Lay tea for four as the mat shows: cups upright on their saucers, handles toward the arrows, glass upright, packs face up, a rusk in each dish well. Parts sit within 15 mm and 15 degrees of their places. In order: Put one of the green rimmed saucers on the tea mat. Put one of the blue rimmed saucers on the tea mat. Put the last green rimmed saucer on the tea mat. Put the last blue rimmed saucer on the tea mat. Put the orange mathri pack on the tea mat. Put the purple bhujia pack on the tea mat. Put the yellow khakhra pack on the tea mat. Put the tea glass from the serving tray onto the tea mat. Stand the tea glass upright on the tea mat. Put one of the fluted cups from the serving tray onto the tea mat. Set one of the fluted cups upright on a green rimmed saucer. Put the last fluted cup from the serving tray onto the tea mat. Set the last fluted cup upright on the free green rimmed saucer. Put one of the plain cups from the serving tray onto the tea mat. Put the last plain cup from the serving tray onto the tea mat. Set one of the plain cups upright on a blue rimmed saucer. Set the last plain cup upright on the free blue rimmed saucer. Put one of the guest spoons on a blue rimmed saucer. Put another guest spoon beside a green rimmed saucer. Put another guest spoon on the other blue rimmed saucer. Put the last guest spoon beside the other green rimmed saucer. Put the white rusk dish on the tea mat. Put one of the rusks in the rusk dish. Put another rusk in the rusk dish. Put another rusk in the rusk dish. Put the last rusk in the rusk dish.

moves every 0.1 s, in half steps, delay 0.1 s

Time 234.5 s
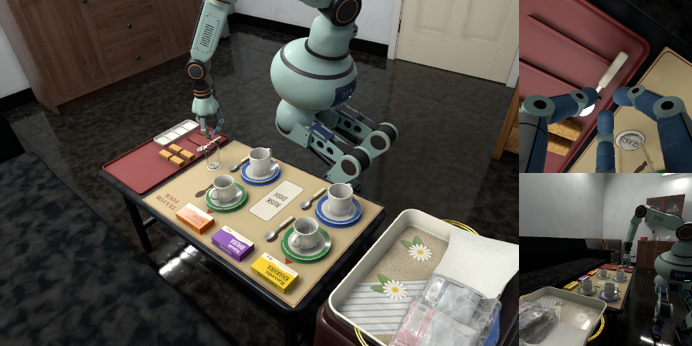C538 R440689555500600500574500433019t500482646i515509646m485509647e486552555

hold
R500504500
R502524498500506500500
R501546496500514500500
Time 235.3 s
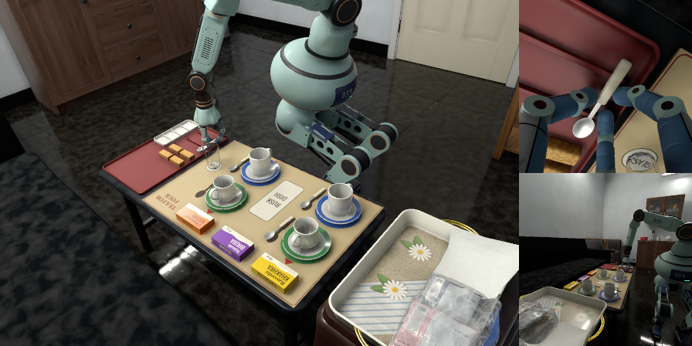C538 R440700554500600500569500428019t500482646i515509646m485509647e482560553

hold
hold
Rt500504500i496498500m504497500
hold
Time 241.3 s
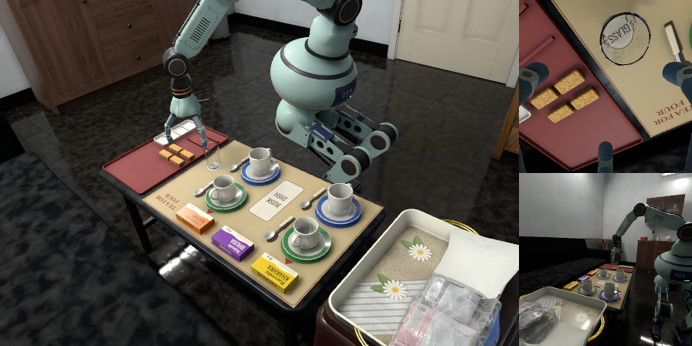C538 R429672528500600500460500408121t500432646i560535647m441534646e492551547

R465498572500572500500
R467502571500570500500
R467504573500572500500
R465508574500574500500
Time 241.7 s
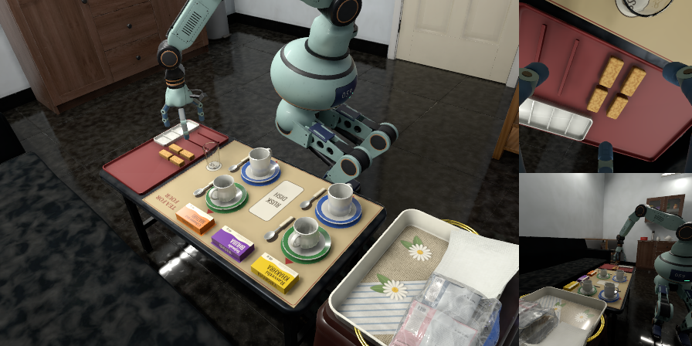C538 R420672546500600500414500449121t500432646i560535647m441534646e486551556

R467512571500572500500
R465518574500572500500
R465520574500572500500
R467522573500572500500
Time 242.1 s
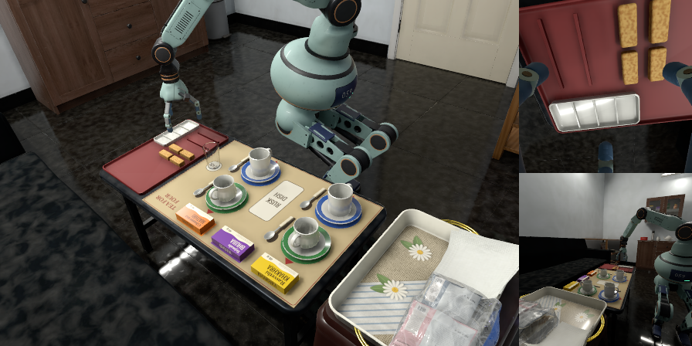C538 R413675561500600500400500496121t500432646i560535647m441534646e479555566

R467522571500572500500
R466522569500570500500
R468522569500568500500
R473518560500558500500
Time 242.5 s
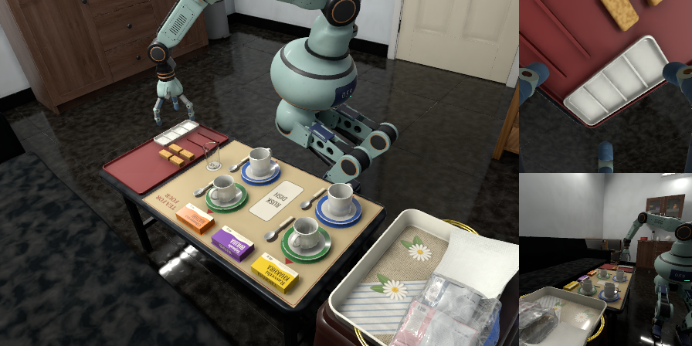C538 R406680577501600499413501549121t500432646i560535647m441534646e473562576

R480514544500544502500
R487508527500528502500
hold
R498500502502502500500
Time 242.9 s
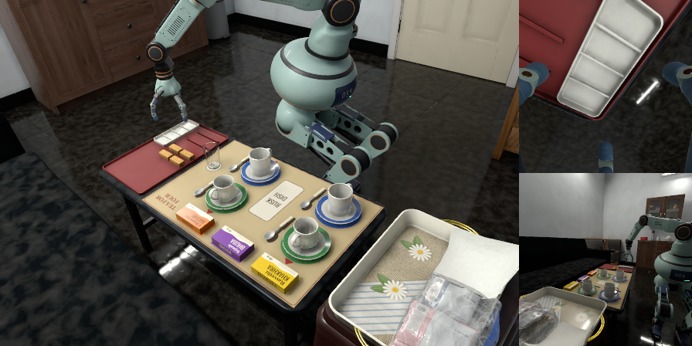C538 R403682583500600499426501567121t500432646i560535647m441534646e471565580

hold
hold
R500526500
R500550502
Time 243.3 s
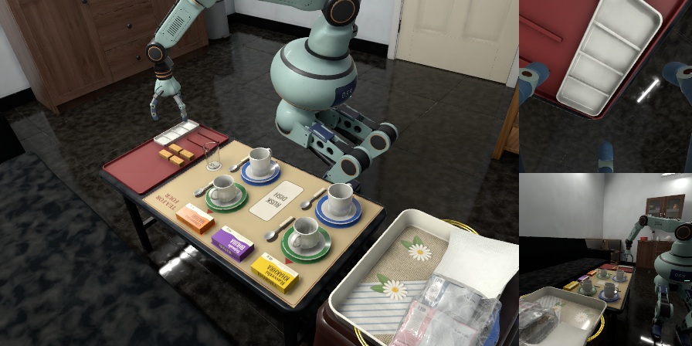C538 R403686583501600500426500567121t500432646i560535647m441534646e471567580

R501556504
R500548502
R500542500
R504534497
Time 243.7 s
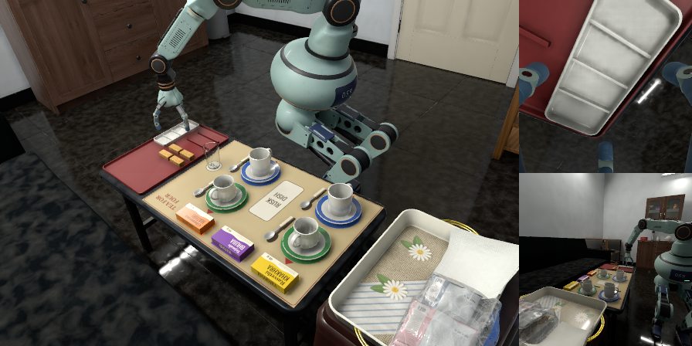C538 R403696584501600500426500567121t500432646i560535647m441534646e468575580

R509520492
R512508488
R512508490
R509512492i500499500
